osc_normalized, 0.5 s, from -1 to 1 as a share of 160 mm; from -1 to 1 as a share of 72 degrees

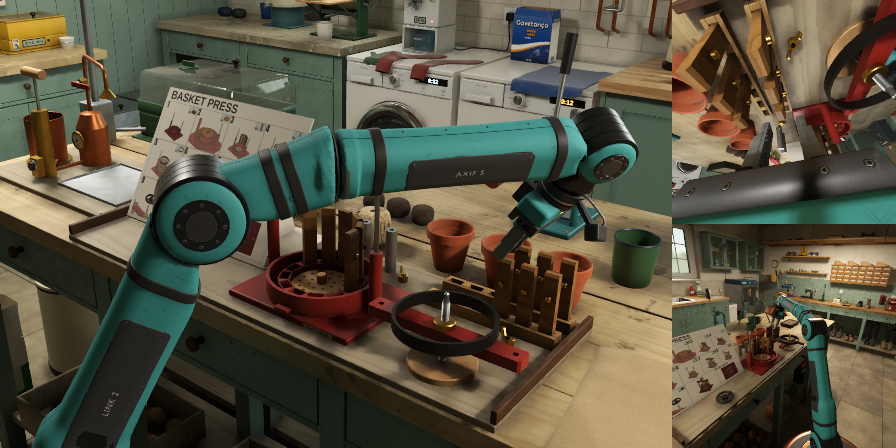R 786 -157 160, -19 50 -85, -93 -36 0, 34. Camera 15 -969 660, 45 80 -39, 87 -49 0

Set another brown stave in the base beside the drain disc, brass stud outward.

[0.001, 0.026, -0.172, -0.003, -0.006, 0.007, 0.39]
